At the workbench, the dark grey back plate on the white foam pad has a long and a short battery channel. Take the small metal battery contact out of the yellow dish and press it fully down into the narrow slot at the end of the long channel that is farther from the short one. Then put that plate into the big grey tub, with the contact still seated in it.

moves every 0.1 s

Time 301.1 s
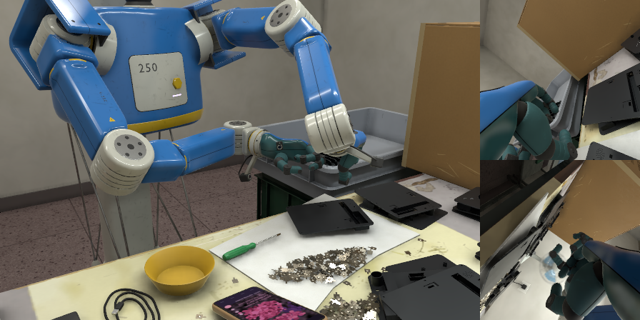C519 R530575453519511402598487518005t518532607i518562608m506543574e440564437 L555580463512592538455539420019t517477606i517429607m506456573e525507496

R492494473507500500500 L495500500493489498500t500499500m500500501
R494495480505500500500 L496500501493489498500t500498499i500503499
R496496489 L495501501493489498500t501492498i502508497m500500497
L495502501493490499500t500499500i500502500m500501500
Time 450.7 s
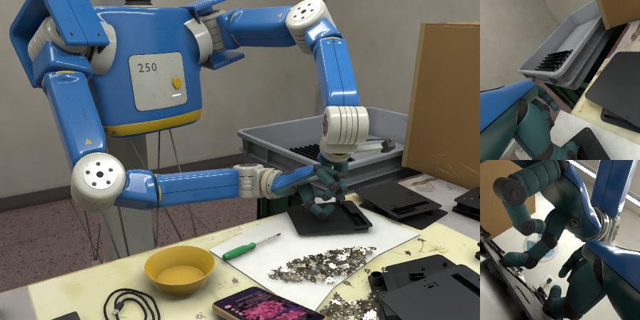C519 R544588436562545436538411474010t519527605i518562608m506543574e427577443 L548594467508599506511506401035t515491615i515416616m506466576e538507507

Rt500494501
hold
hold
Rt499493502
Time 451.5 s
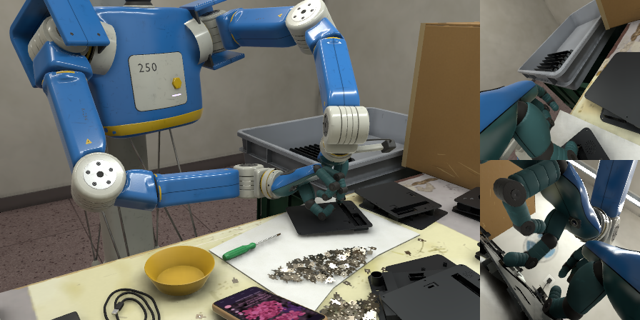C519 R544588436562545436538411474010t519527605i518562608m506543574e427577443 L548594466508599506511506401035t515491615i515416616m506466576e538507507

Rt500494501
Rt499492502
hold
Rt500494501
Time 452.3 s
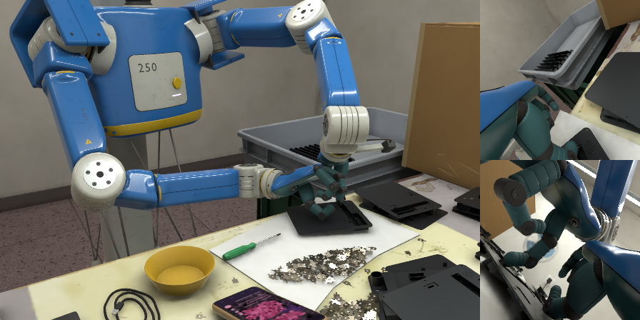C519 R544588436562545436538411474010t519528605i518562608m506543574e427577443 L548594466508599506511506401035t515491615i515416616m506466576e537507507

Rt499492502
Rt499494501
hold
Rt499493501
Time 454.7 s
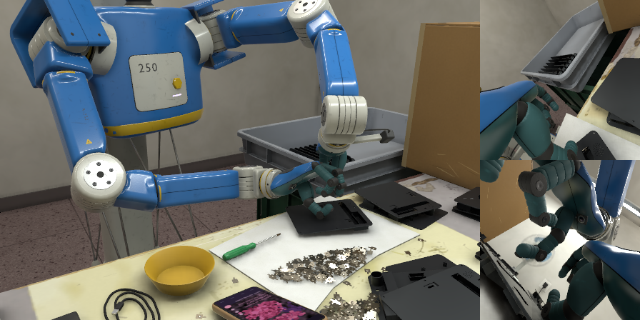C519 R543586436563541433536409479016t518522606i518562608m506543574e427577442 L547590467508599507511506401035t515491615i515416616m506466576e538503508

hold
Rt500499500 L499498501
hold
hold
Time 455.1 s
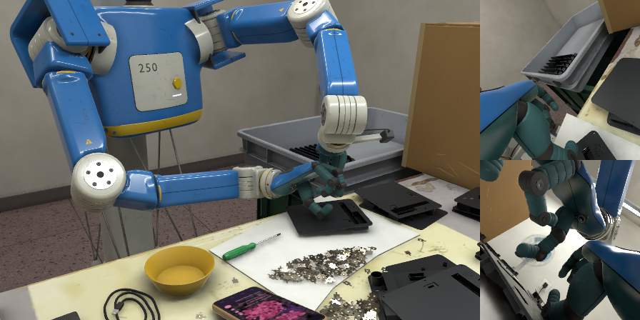C519 R543586436563540433536409479016t518522606i518562608m506543574e427577442 L547589467508599507511506401035t515491615i515416616m506466576e538503508

Rt500498501
Rt501500500
hold
hold
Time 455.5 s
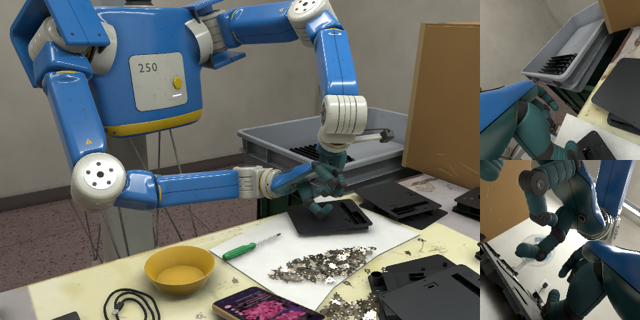C519 R543586436563541433536409479016t519522606i518562608m506543574e427577442 L547589467508599507511506401035t515491615i515416616m506466576e538503508

hold
Rt500499500
hold
hold
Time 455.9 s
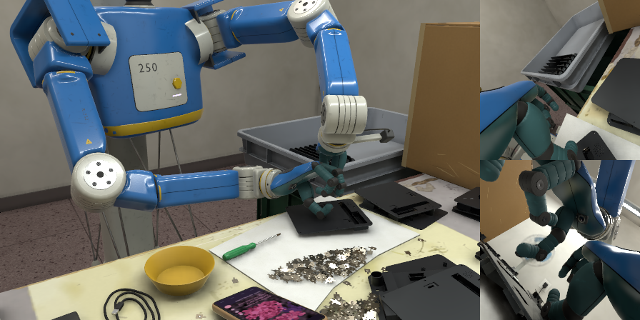C519 R543586436563540433536409479016t519522606i518562608m506543574e427577442 L547589467508599507511506401035t515491615i515416616m506466576e538503508

Rt499499500
hold
hold
Rt499498502
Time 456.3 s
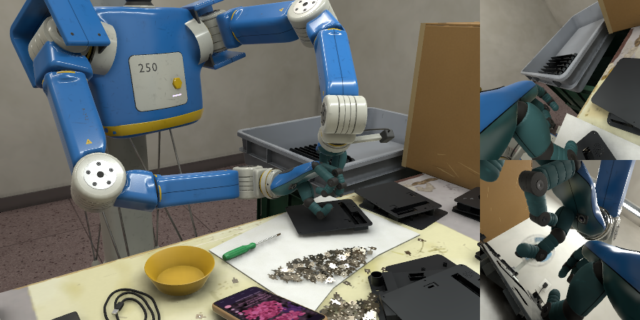C519 R543586436563541433536409479016t518522606i518562608m506543574e427577442 L547589467508599507511506401035t515491615i515416616m506466576e538503508

Rt500500501
Rt500500499
Rt500500499
hold
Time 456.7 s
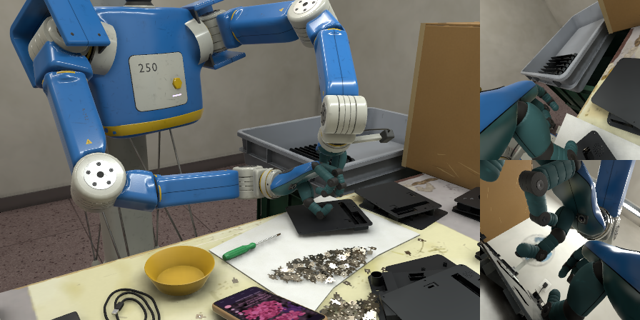C519 R543586436563541433536409479016t518522606i518562608m506543574e427577442 L547589467508599507511506401035t515491615i515416616m506466576e538503508

Rt501499501
hold
Rt500499500
hold
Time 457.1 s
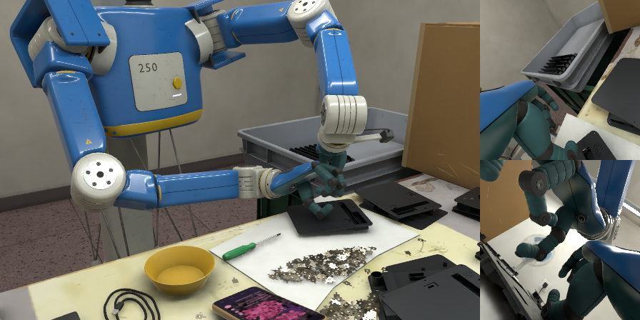C519 R543586436563541433536409479016t518522606i518562608m506543574e427577442 L547589467508599507511506401035t515491615i515416616m506466576e538503508

Rt500500499
Rt500499501
Rt500499500
hold
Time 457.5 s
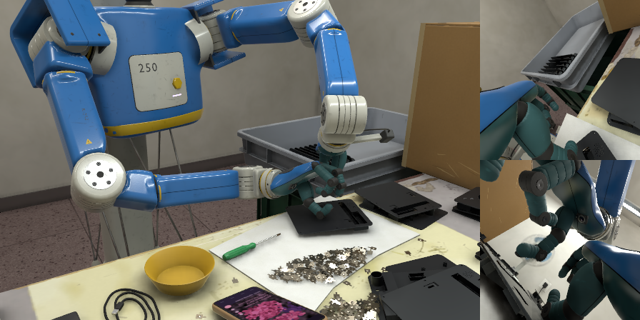C519 R543586436563541433536409479016t518522606i518562608m506543574e427577442 L547589467508599507511506401035t515491615i515416616m506466576e538503508

Rt501500500
Rt500499501
Rt500499500
hold
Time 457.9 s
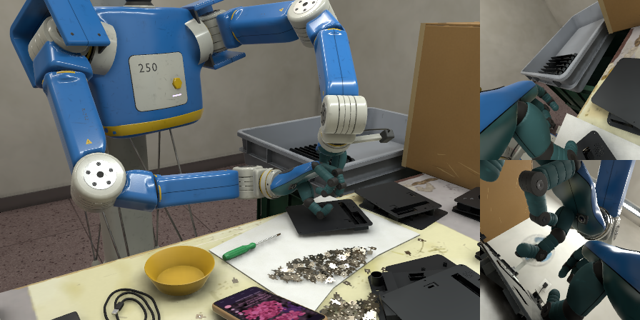C519 R543586436563541433536409479016t518522606i518562608m506543574e427577442 L547589467508599507511506401035t515491615i515416616m506466576e538503508

Rt501500500
Rt500499501
Rt500499500
hold
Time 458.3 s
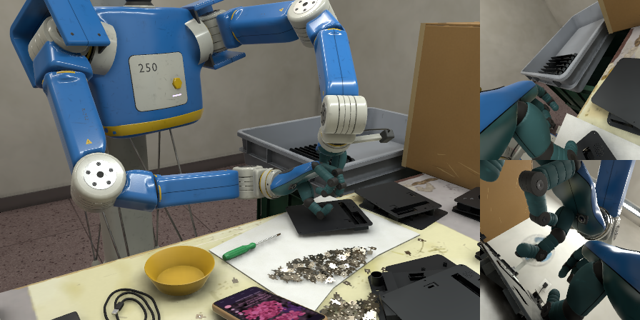C519 R543586436563541434536409479016t518522606i518562608m506543574e427577442 L547589467508599507511506401035t515491615i515416616m506466576e538503508

Rt500500499
Rt500499501
Rt500499500
hold
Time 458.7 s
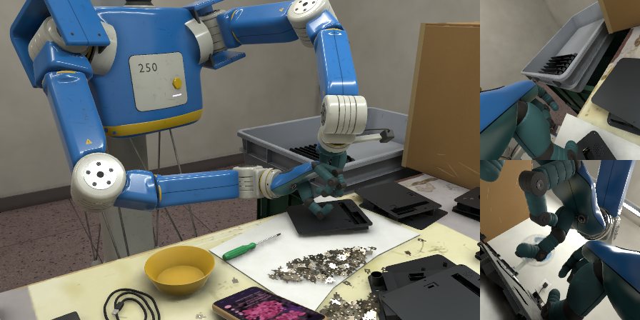C519 R543586436563541433536409479016t518522606i518562608m506543574e427577442 L547589467508599507511506401035t515491615i515416616m506466576e538503508

Rt500499500
Rt500497502
hold
Rt500500501
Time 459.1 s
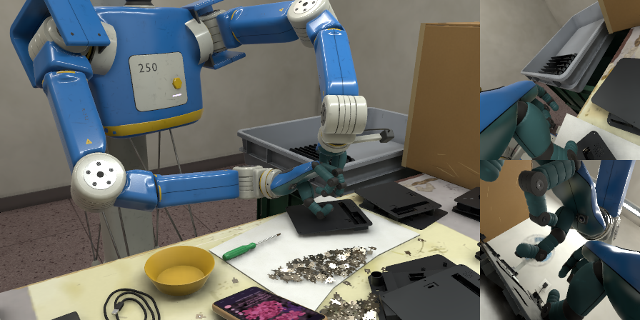C519 R543586436563541433536409479017t518521607i518562608m506543574e427577442 L547589467508599507511506401035t515491615i515416616m506466576e538503508

Rt500501499
hold
hold
Rt500499501
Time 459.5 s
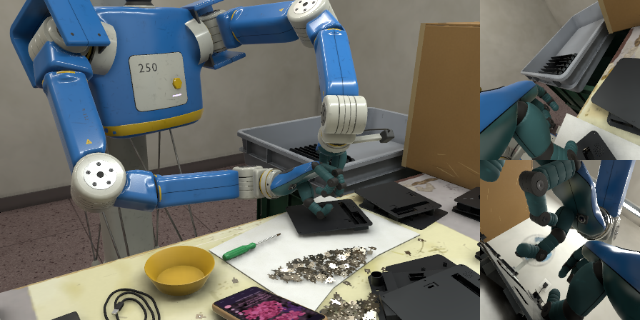C519 R543586436563541434536409479015t518522606i518562608m506543574e427577442 L547589467508599507511506401035t515491615i515416616m506466576e538503508

hold
hold
Rt500499500
Rt500499499
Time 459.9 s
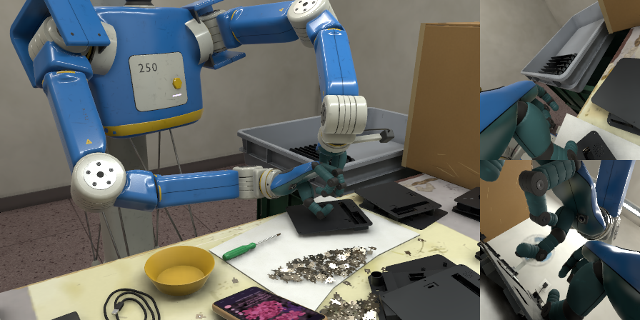C519 R543586436563541433536409479016t518522607i518562608m506543574e427577442 L547589467508599507511506401035t515491615i515416616m506466576e538503508

Rt500497501
Rt500500499
Rt500500499
Rt500500499
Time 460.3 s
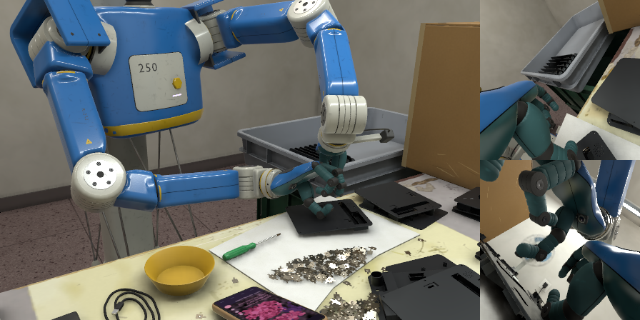C519 R543586436563541433536409479016t518522606i518562608m506543574e427577442 L547589467508599507511506401035t515491615i515416616m506466576e538503508

hold
Rt500499500
Rt501507500m499498500
Rt503516498
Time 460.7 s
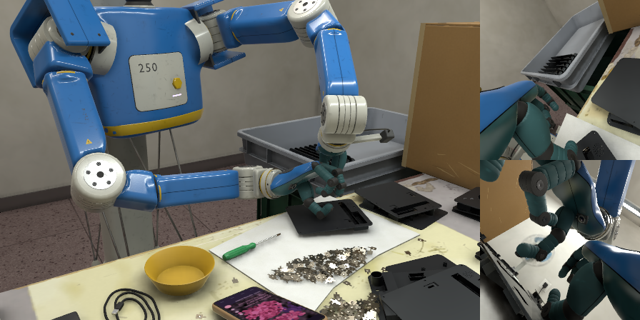C519 R543586436563541433536409479014t518523606i518562608m506543574e427577442 L547589467508599507511506401035t515491615i515416616m506466576e538503508

hold
Rm500498500
Rt500503499
Rm500498500
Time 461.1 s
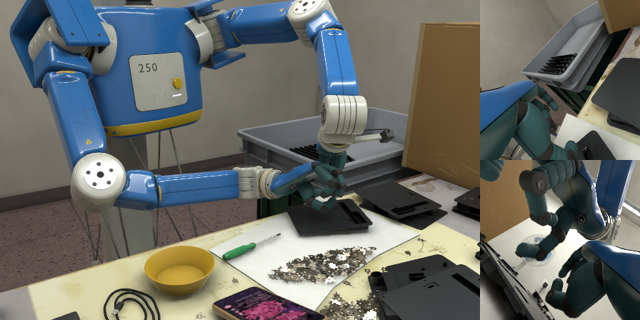C519 R543586436563540433536409479000t521538604i518562608m506540574e427577442 L547589467508599507511506401035t515491615i515416616m506466576e538503508

Rm500498500
hold
Rm500498500
hold
